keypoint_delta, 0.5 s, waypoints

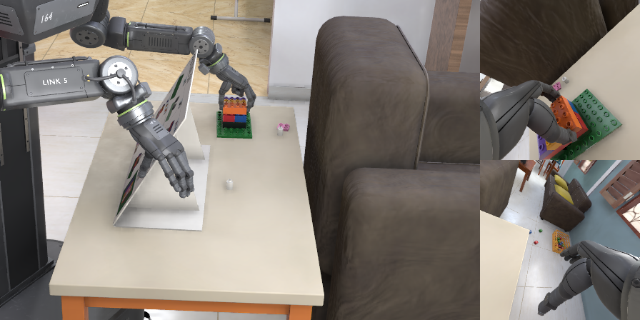R -97 682 1247, 0 100 0, 88 0 -47, 81, tips 13 -10 103, 18 89 104, 3 90 105, -11 90 102, -24 88 86. L 32 859 2006, -1 100 1, -100 -1 -3, 58, tips 12 -4 105, 20 -74 105, 6 -75 105, -9 -36 48, -18 -35 43. Base. Camera 923, 2 45 89, 100 -5 0

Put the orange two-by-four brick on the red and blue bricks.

R499500500501500499501500499 L499516500515499500485500499t503464493i499519498m500517497r500501500l500500500 B500500500
